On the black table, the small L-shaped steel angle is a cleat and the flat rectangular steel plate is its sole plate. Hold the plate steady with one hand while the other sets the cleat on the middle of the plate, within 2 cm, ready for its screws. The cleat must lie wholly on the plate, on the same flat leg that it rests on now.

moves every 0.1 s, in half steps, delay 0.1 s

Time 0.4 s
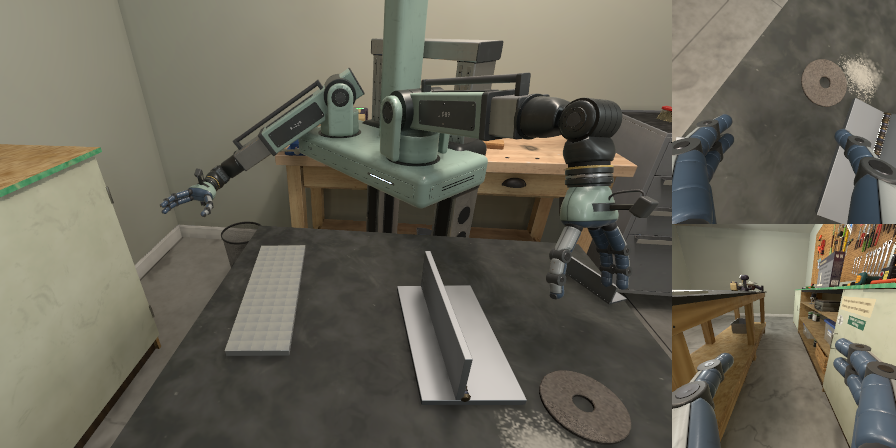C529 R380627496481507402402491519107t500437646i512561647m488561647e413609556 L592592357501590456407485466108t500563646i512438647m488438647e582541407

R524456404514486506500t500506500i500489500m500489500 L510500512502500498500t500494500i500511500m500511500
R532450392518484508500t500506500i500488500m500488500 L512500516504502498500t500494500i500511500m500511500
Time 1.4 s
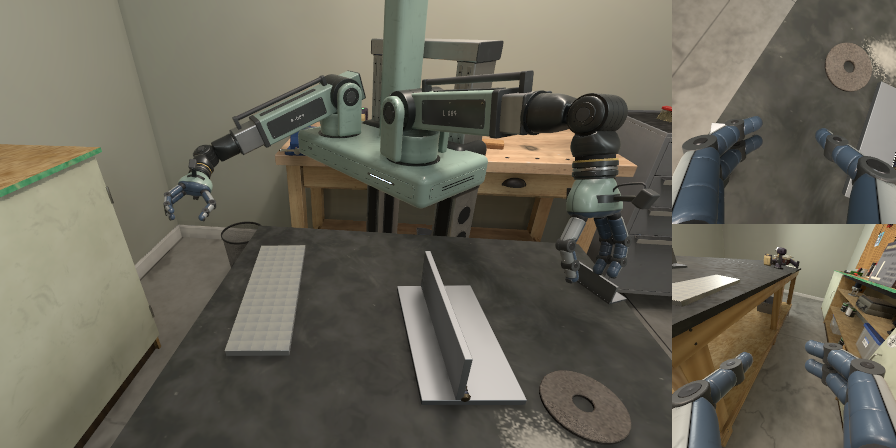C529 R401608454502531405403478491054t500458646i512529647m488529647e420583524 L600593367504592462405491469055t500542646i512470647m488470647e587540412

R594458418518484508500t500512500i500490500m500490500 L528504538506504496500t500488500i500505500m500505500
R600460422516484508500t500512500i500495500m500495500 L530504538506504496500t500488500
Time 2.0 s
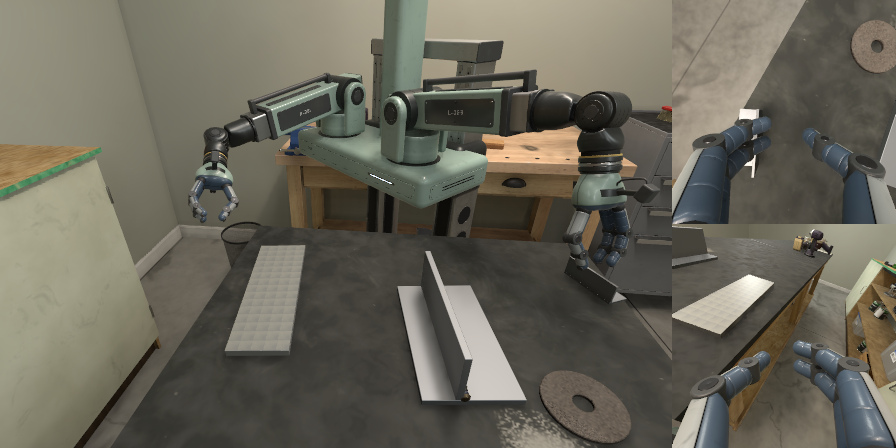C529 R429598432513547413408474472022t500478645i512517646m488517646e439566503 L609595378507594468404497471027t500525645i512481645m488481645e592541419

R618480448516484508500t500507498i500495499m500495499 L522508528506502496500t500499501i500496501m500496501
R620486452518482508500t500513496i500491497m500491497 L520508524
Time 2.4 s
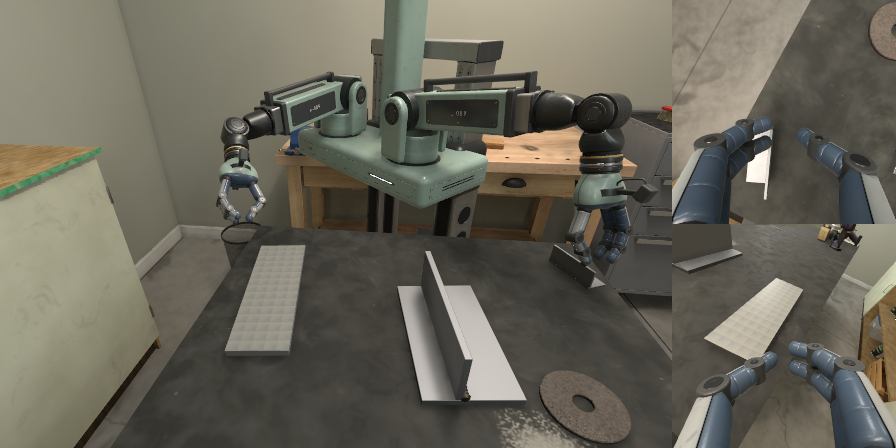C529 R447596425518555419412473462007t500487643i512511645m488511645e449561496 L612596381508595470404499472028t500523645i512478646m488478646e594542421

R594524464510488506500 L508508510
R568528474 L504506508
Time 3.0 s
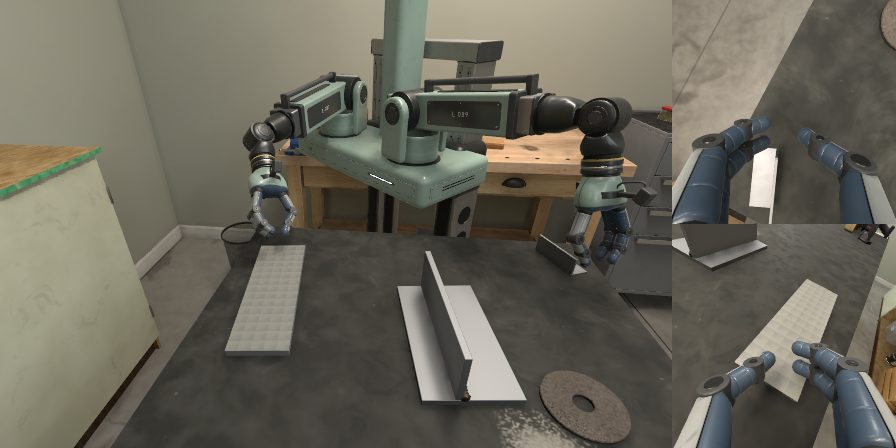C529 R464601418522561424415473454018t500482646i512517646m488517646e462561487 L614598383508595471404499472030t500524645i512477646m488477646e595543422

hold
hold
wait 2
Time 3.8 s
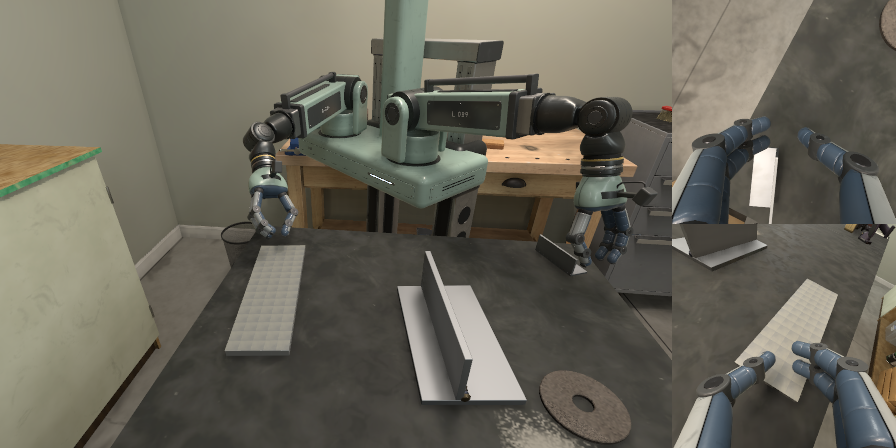C529 R464601418522561424415473454018t500482646i512517646m488517646e462562487 L614598383508595471404499472030t500524645i512477646m488477646e595543422

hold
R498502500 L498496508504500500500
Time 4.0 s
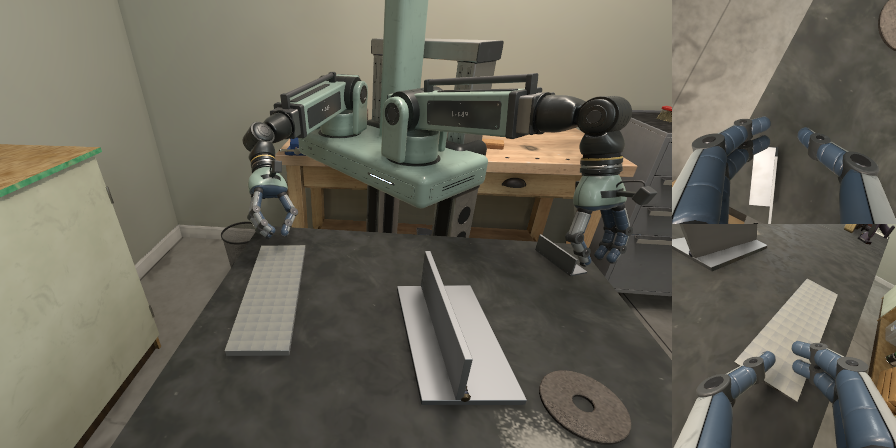C529 R464601418522561424415473454018t500482646i512517646m488517646e462561487 L614598383508595471404499472030t500524645i512477646m488477646e595543422

R500504498 L498492516508502500500
R502508496 L498488528516502504500
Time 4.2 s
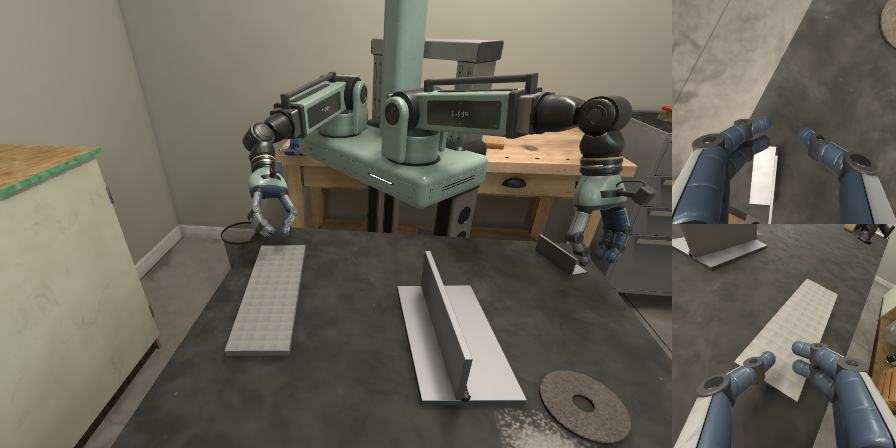C529 R464601418522561424415473454018t500482646i512517646m488517646e462562487 L614598384508596472404500472030t500524645i512477646m488477646e595543422

R504514494 L496486540524504506500
R504520494 L494488552532504508500
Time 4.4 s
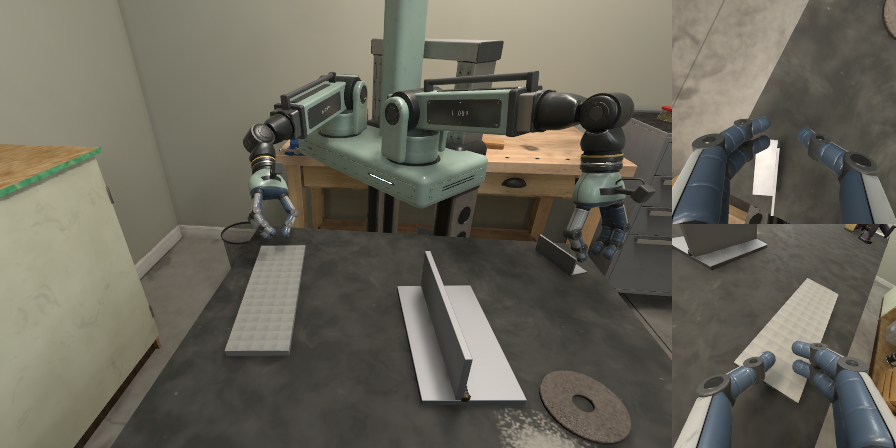C529 R464602418522561424415473454018t500482646i512517646m488517646e462563487 L614596387506597478404500474030t500524645i512477646m488477646e596541422

R504522494 L490492562536504510500
R504522496 L486498566536504510500
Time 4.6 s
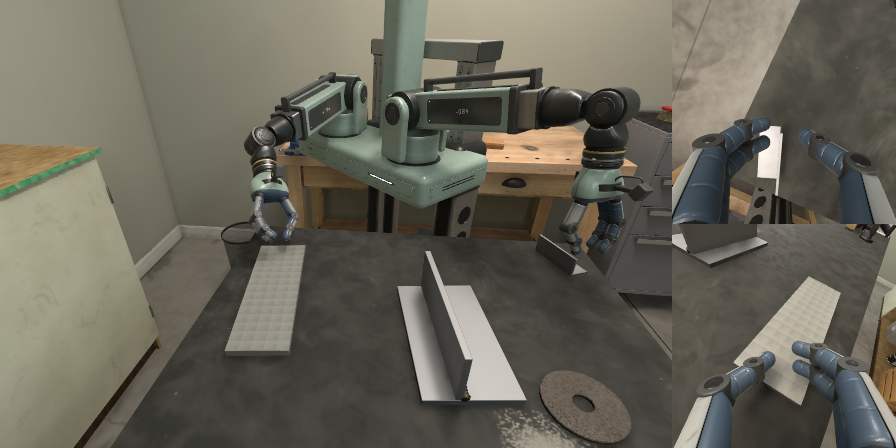C529 R464604417522561424415473454018t500482646i512517646m488517646e462563486 L613596391504599485403500475030t500524645i512477646m488477646e597540421

R504522496 L486502564534504508500
R502520498 L488506552526502506500
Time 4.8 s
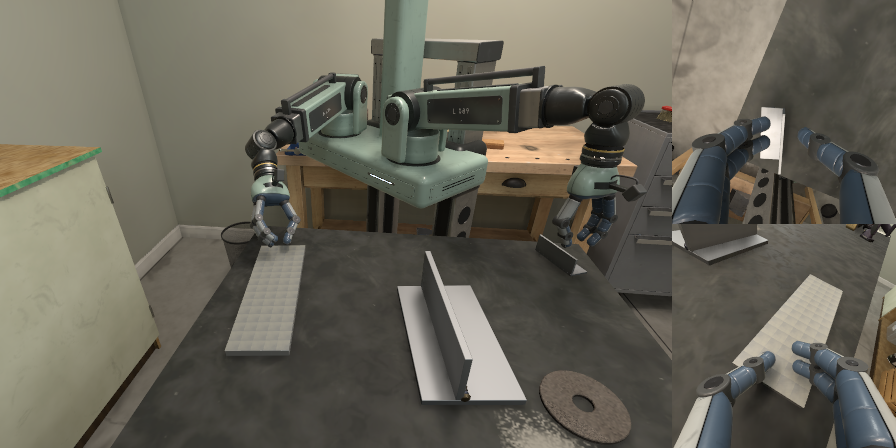C529 R465606417522561424415473454018t500482646i512517646m488517646e463565486 L612596397501600495403500476030t500524645i512477646m488477646e597539420

R500518498 L490508540518502504500t500495500i500504500m500504500
R498514500 L492516524
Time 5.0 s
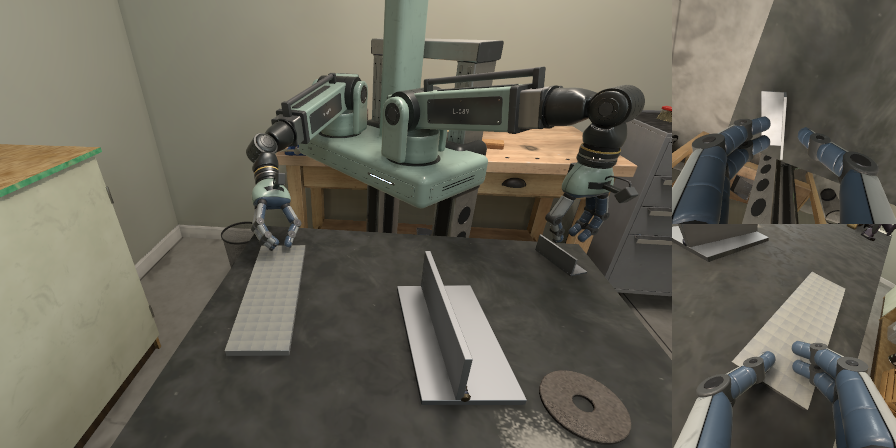C529 R465608417522561424415473454018t500482646i512517646m488517646e463566485 L611597401499600503403500476030t500524645i512477646m488477646e598540420

R498512500 L494528514t500495500i500504500m500504500
R498510500 L496544506i500501500m500501500
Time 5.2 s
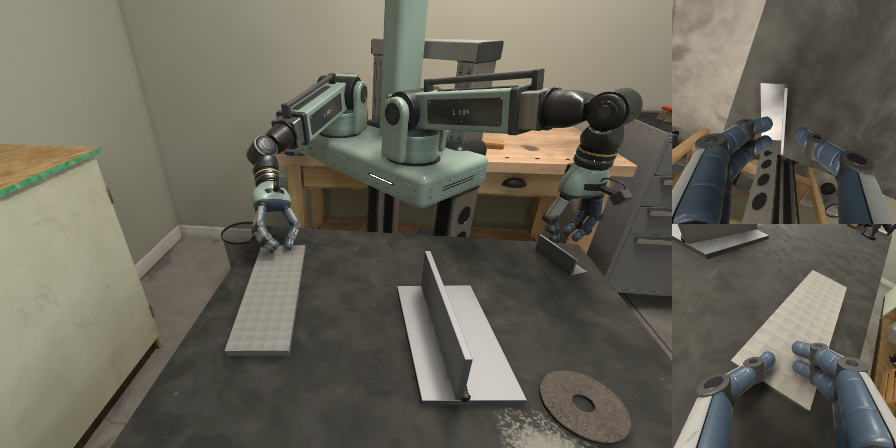C529 R465609417522561424415473454018t500482646i512517646m488517646e463568485 L611598404499600505403500477023t500520645i512480646m488480646e597540421

R498512500 L498554504t500492497i500506498m500506498
R498514500 L498552502t500495500i500504500m500504500
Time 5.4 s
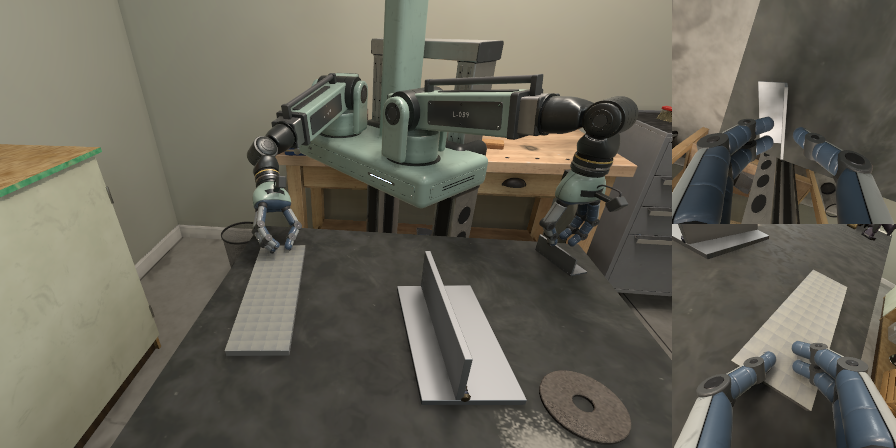C529 R465609417522560423415473454017t500483645i512517646m488517646e463568485 L611602404499600506403500477020t500518645i512481646m488481646e597543421

R496514500 L498540502
L496524502t500498501i500502501m500502501
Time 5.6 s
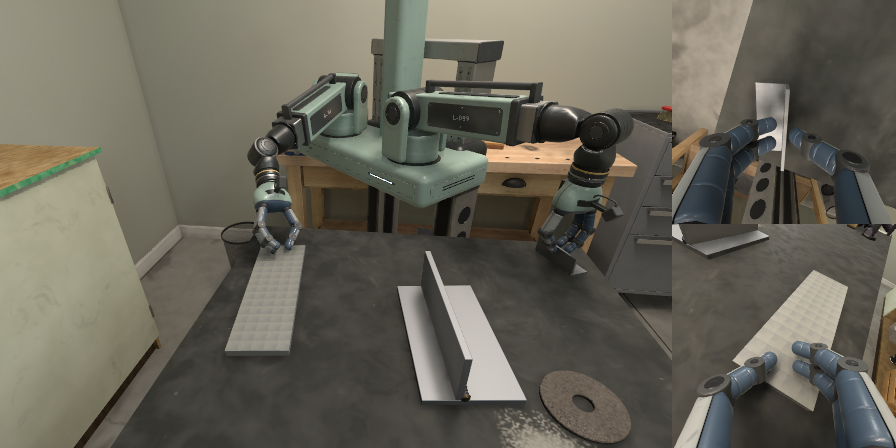C529 R466609417522560423415473454015t500484644i512517646m488517646e463568485 L611607404499600506403500477012t500514644i512484646m488484646e597547421

Rt500496501 L496510500t500496501i500504501m500504501
Rt500496502 Lt500496500i500504500m500504500
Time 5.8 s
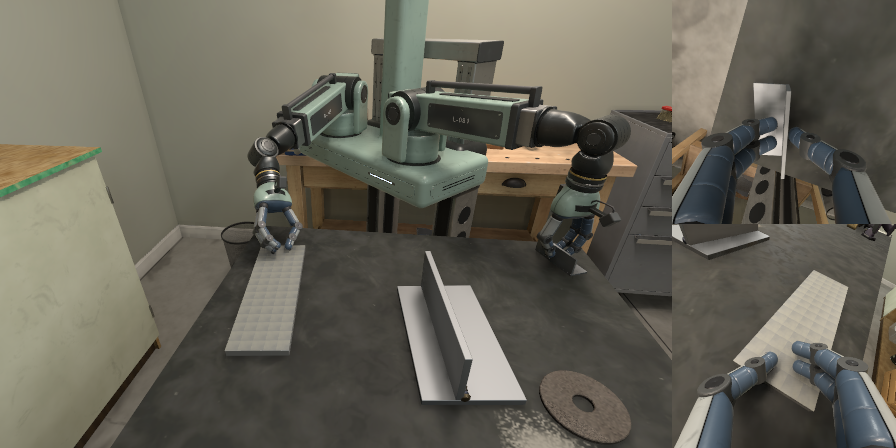C529 R466609417522560423415473454015t500485644i512517646m488517646e463568485 L611609405499600506403500477011t500513645i512485646m488485646e597549422

Rt500495502 Lt500495500i500505500m500505500
Lt500499500i500505500m500505500
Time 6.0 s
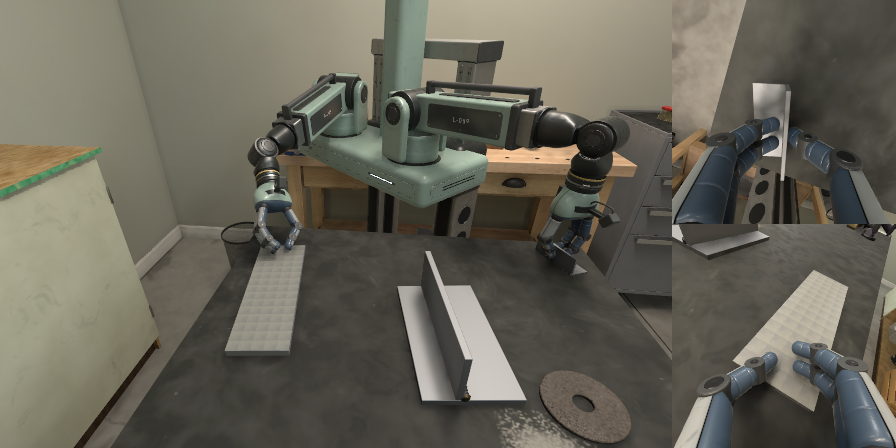C529 R466609417522560423415473455015t500484644i512517646m488517646e463569485 L611609405499600506403500477006t500511646i512488647m488488647e597550422

Rt500494503m500500501 Lt500501500i500505500m500505500
Lt500501500i500505500m500505500
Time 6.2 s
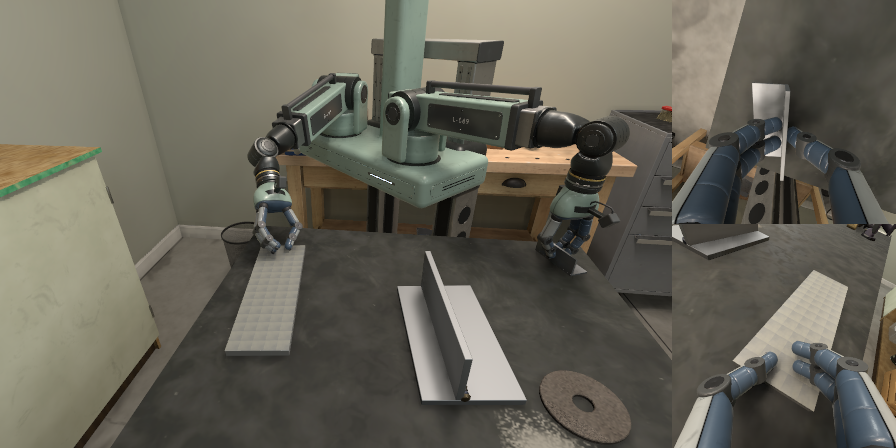C529 R466609417522560423415473455015t500484644i512517646m488517646e463569485 L611609405499600506403500477003t500511646i512491647m488491647e597550422

Rt500493503 Lt500495498i500503499m500503499
Lt500486494i500508496m500508496
Rt500492503m500501500 Lt500479489i500513493m500513493
L494498496t500478488i500515492m500516492
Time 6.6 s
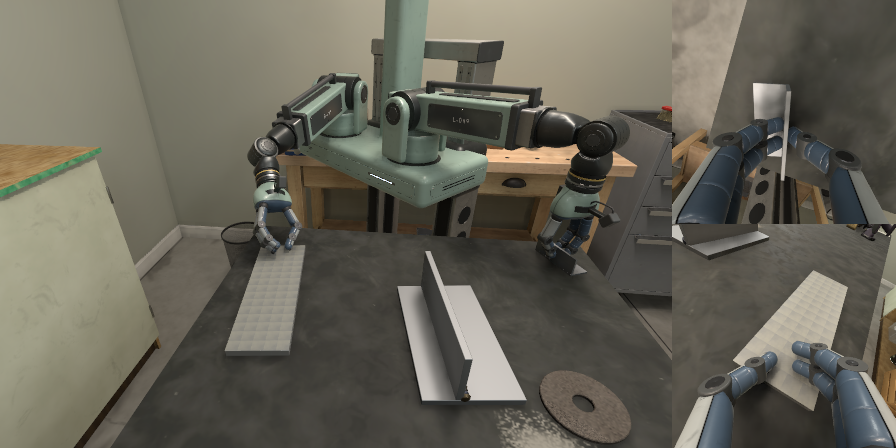C529 R466609417522560423415473455015t500484645i512517646m488516647e463568485 L611609405499600506403500477000t500510645i512493647m488492647e597550422

Rt500491503 Li500516492
Lm500516492
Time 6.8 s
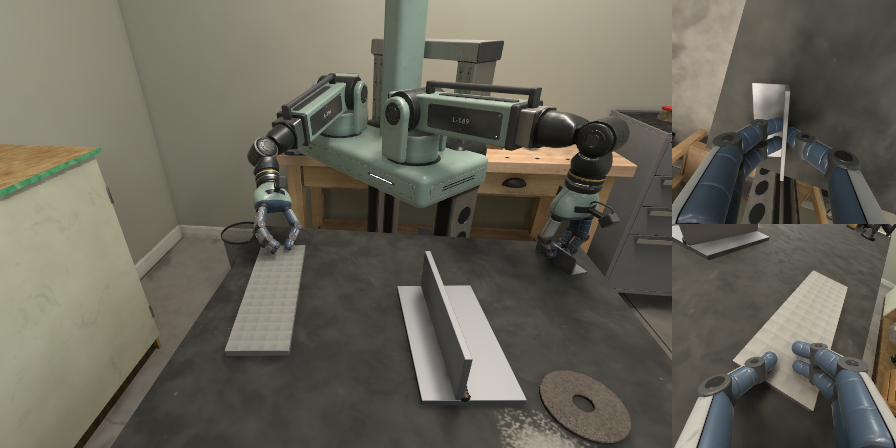C529 R466609417522560423415473455016t500484645i512517646m488517647e463568485 L611609405499600506403500477000t500508645i512493646m488493646e597550422

hold
Rt500490503
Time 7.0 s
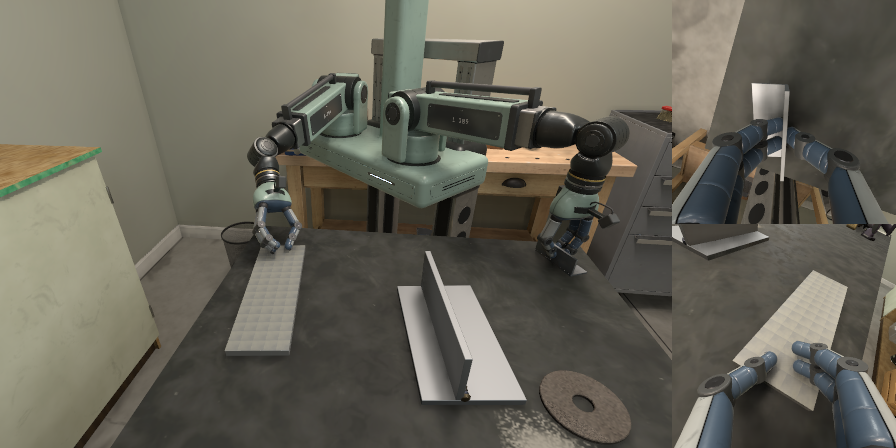C529 R466609417522560423415473455016t500484645i512517646m488517647e463568485 L610610404499600506403500477000t500508645i512493646m488493646e597550421

hold
Rt500490503
Rt500489503 L498490500
L498478500
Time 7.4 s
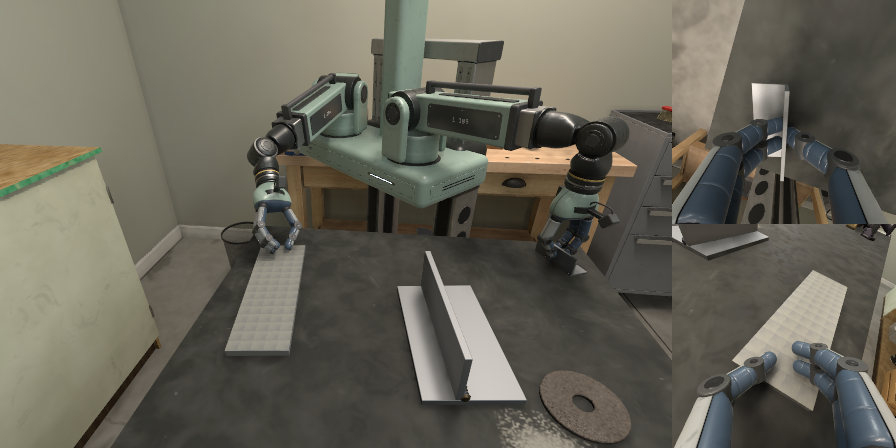C529 R466609417522560423415473455017t500483645i512517646m488517647e463568485 L610609404499600506403500477000t500508645i512493646m488493646e597550421

L498460500
L496438500
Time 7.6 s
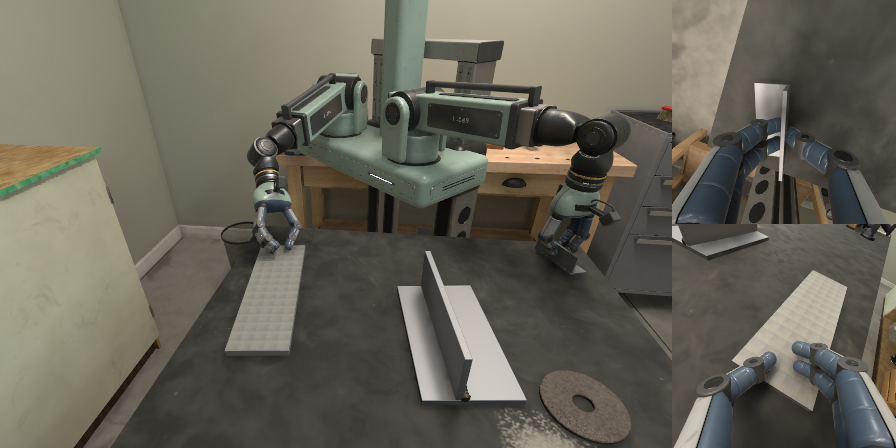C529 R466609417522560423415473455017t500483645i512517646m488517647e463568485 L610608404499600506403500477000t500508645i512493646m488493646e597549422

Rt500489504 L496428498
L496436498
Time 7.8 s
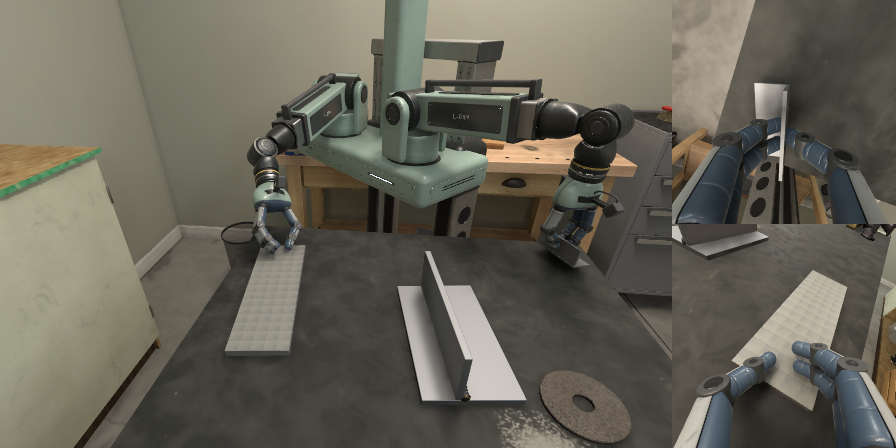C529 R465609417522560423415473455017t500483645i512517646m488517647e463568485 L610603404499600505403500477000t500508645i512493646m488493646e597546422

L496454498
Rt500488503
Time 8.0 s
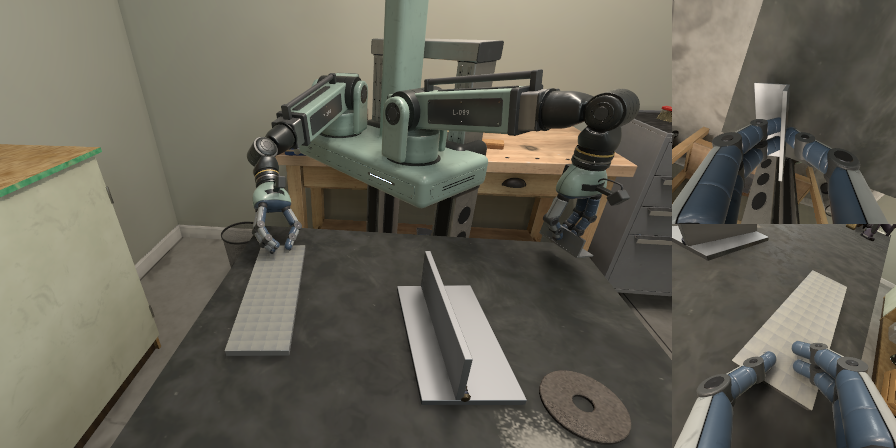C529 R465609417522560423415473455017t500483645i512517646m488517647e463568485 L610597404499600505403500477000t500508645i512493646m488493646e597541421

hold
hold
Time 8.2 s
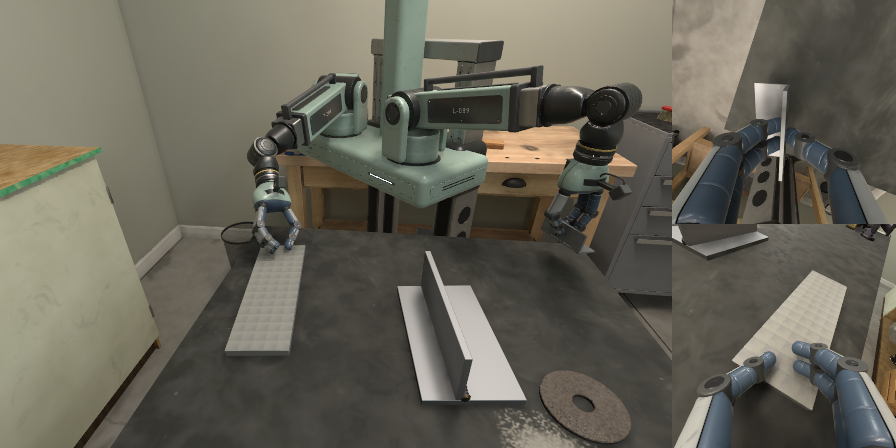C529 R465609417522560423415473455017t500483645i512517646m488517647e463568485 L610596404499600505403500477000t500508645i512493646m488493646e597539421

L498496500
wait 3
L484484496
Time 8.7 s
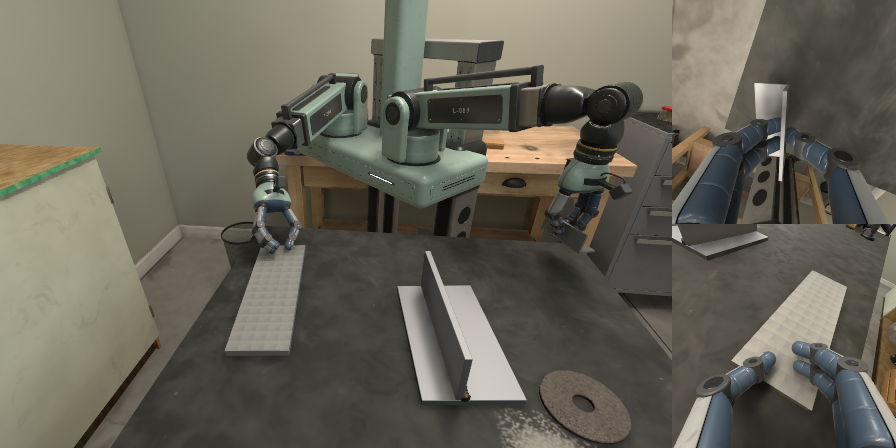C529 R465609417522560423415473455017t500483645i512517646m488517647e463568485 L610595404499600506403500477000t500508645i512493646m488493646e597539421

L466470492
L440450484500502500500
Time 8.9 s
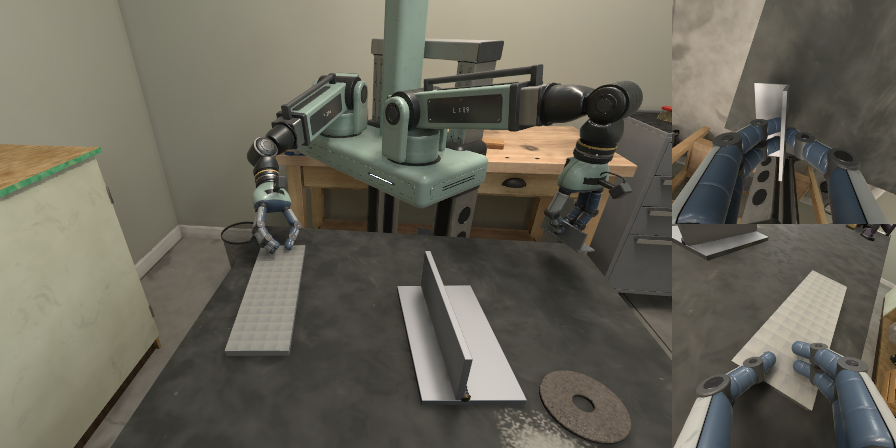C529 R465609417522560423415473455017t500483645i512517646m488517647e463568485 L609594404499600506403500477000t500508645i512493646m488493646e597539421

L418438478500504498500
L398432476500506498500
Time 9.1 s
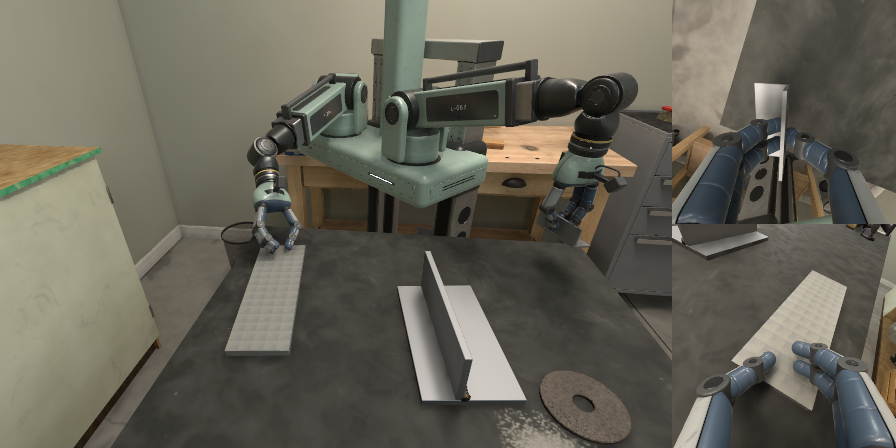C529 R465609417522560423415473455017t500483645i512517646m488517647e463568485 L604590403499600506403500477000t500508645i512493646m488493646e594536421

L384434474500506498500
L376442472500506498500
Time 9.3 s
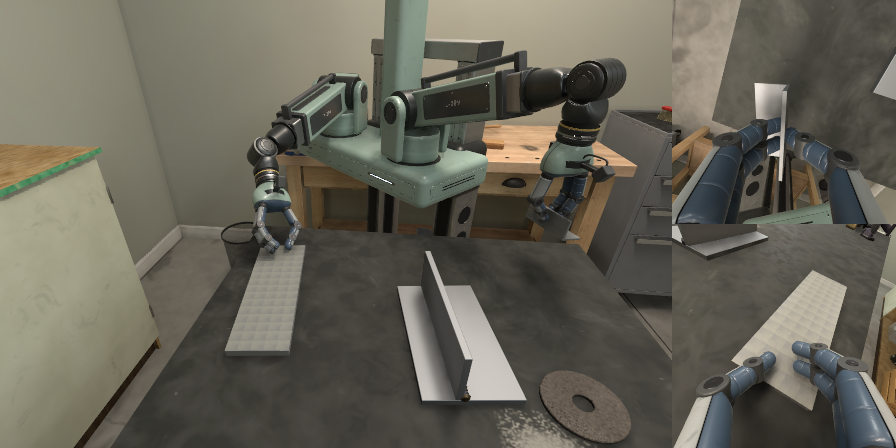C529 R465609417522560423415473455017t500483645i512517646m488517647e463568485 L596585401500600505402501479000t500508645i512493646m488493646e587532419

L370450470500506498500
Rt500489503 L366462470500506498500
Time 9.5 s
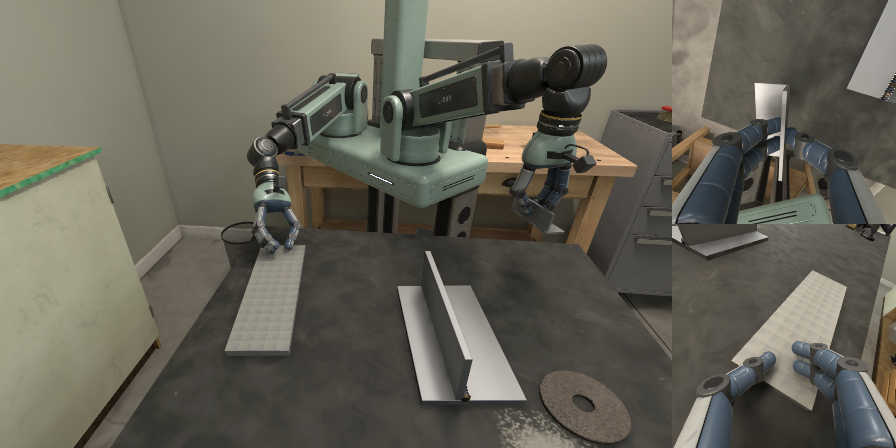C529 R465609417522560423415473455017t500482645i512517646m488517647e463568485 L586580398501600505402502481000t500508645i512493646m488493646e579528418

L364472472500506500500
L362484474500506500500
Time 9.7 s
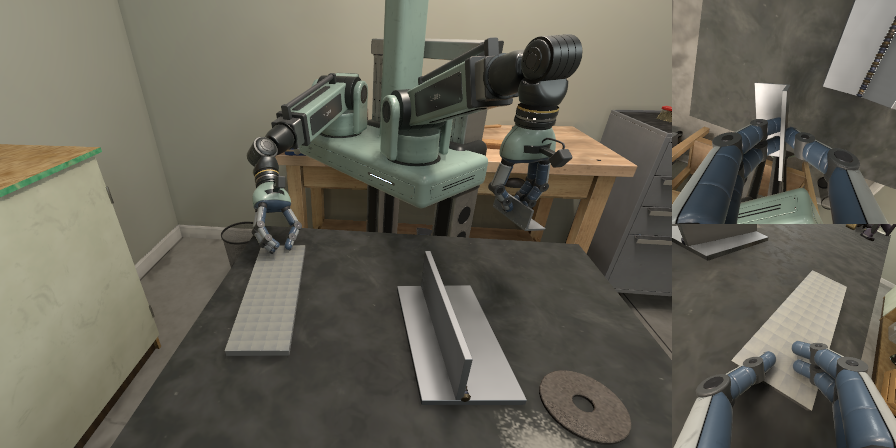C529 R465609417522560423415473455017t500482645i512517646m488517647e463568485 L574577396502600505402503483000t500508645i512493646m488493646e570525416

L362490474500506500500
L360494476500506498500
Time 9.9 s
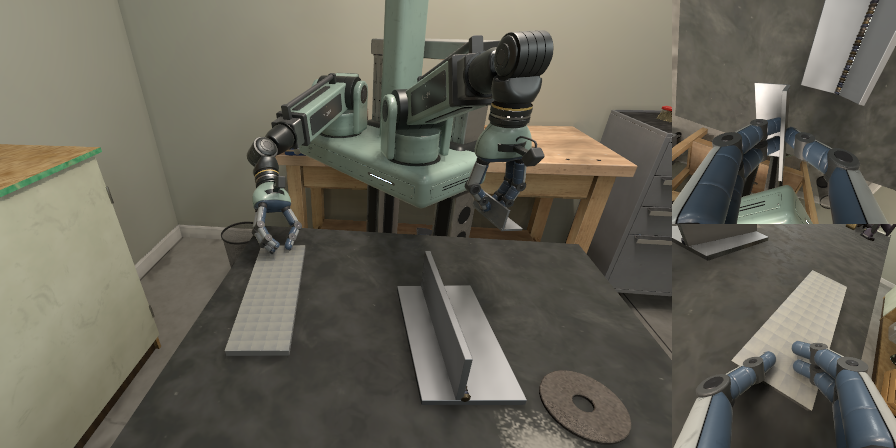C529 R465609417522560423415473455017t500483645i512517646m488517647e463568485 L563576394502600505401503484000t500508645i512493646m488493646e561524414

L360496478500506498500
L360498480500506500500
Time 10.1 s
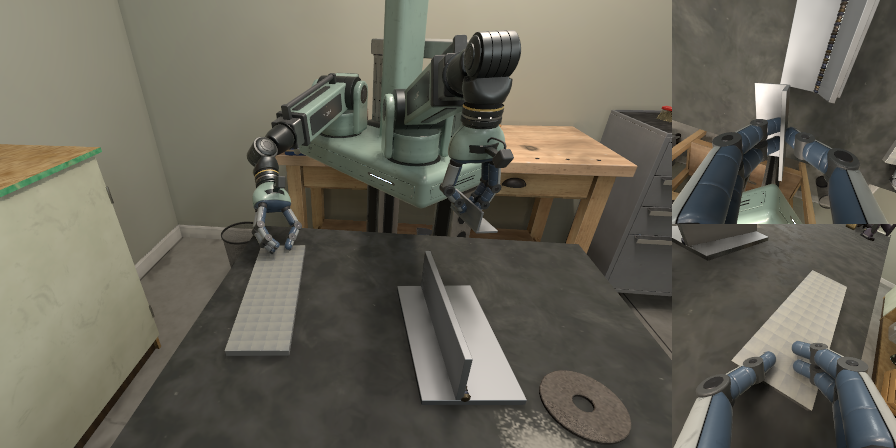C529 R465609417522560423415473455017t500483645i512517646m488517647e463568485 L551575392503600505401504486000t500508645i512493646m488493646e552524412

L360498480500506500500
L360498482500506500500
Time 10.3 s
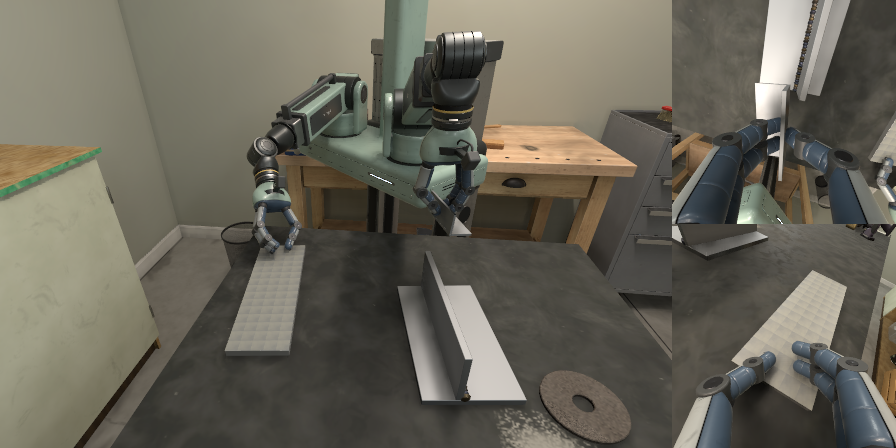C529 R465609417522560423415473455017t500482645i512517646m488517647e463568485 L540575390504600505401504488000t500508645i512493646m488493646e542523410

Rt500490503 L360498484500506498500
L360498484500506498500
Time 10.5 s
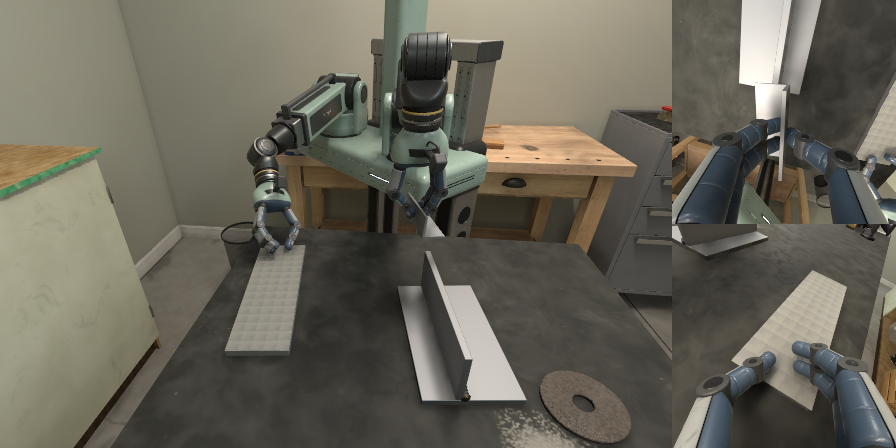C529 R465609417522560423415473455017t500482645i512517646m488517647e463568485 L528575389504600505401505490000t500508645i512493646m488493646e533523409

L360498486498506498500
L360498486498506500500
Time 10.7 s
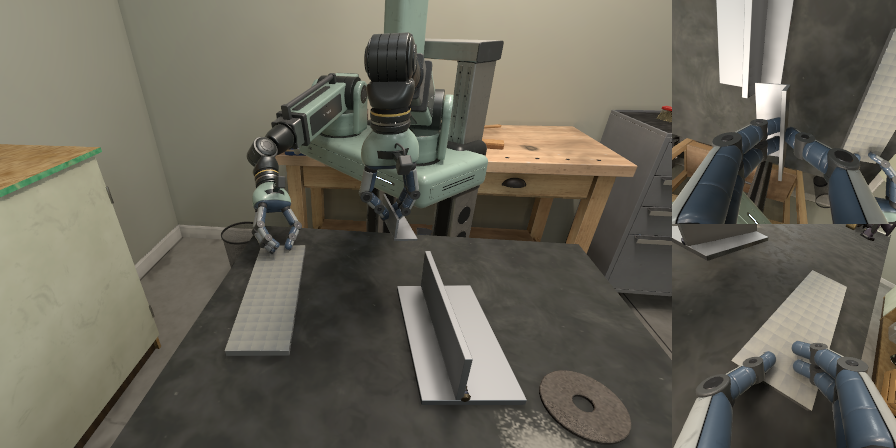C529 R465609417522560423415473455017t500482645i512517646m488517647e463568485 L516575388506600505401506492000t500508645i512493646m488493646e523523407

L360498488500506500500
L358498490500506500500
